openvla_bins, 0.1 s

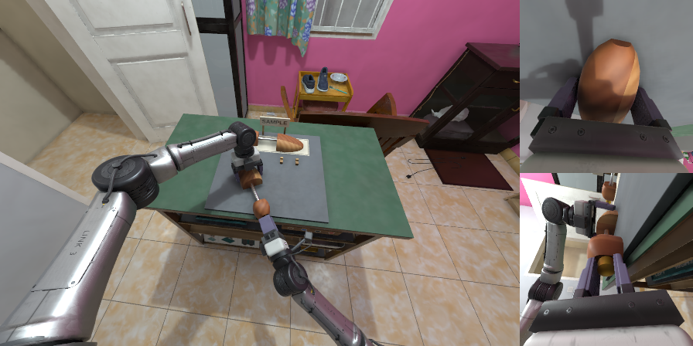R 22 160 570, -36 -77 52, 31 43 85, 25. L -44 3 681, 9 73 67, 93 -29 20, 83. Camera 597, 0 -56 -83

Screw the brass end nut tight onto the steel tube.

128 128 128 128 128 128 108 128 128 128 128 128 128 117
